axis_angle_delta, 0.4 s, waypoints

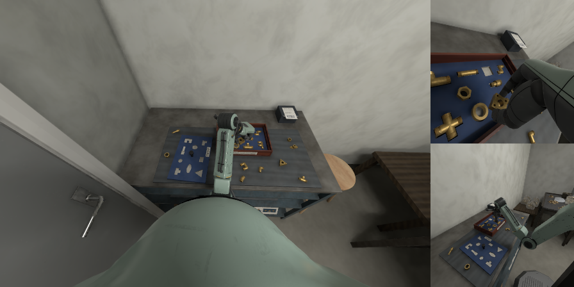R 614 -162 905, 1 -2 -100, 54 -84 2, 17, tips 19 32 148, 20 81 150, 8 54 76, -13 51 68. Base. Camera 105 -2 1544, 60 -2 -80, -3 -100 0

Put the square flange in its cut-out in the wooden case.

position: 8.9 -5.7 -0.8; rotation: 0.00 0.00 -1.00 28.4; gripper: 0.2; thumb: 0.1 1.5 -0.3; index: 0.2 -1.5 -0.4; middle: 0.0 0.0 0.0; ring: 0.0 -0.1 0.0
base: 0.0 0.0 0.0
